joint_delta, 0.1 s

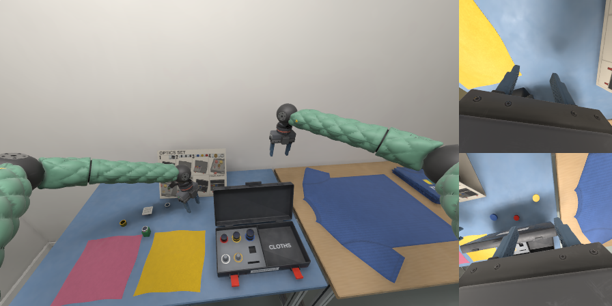R joints 84 41 -85 89 -95 90 -140, 880 -231 354, 0 0 -100, 12 -99 0, 69. L joints 82 44 -111 97 92 -60 -70, 746 209 101, -11 -17 -98, 86 -51 -1, 60. Torso joints 857. Base. Camera 156 3 835, 83 2 -56, 2 -100 0

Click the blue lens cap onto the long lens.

R500500500501500500500500 L489467514456532475385500 B500500500
